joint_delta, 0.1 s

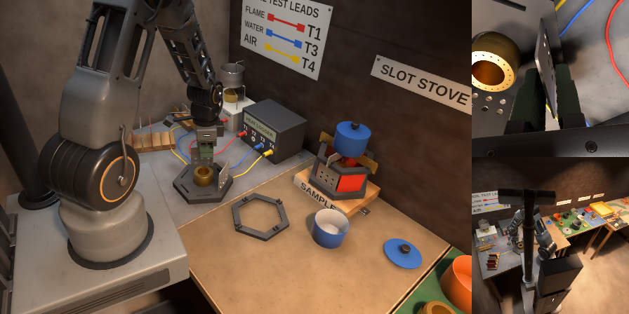R joints -39 27 124 0 28 -123, 345 230 937, 0 0 -100, 31 95 0, 14. Torso joints 580. Base. Camera 88 -449 1485, 36 70 -62, 90 -43 4

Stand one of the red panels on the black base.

R500482502500516500500 B500500500
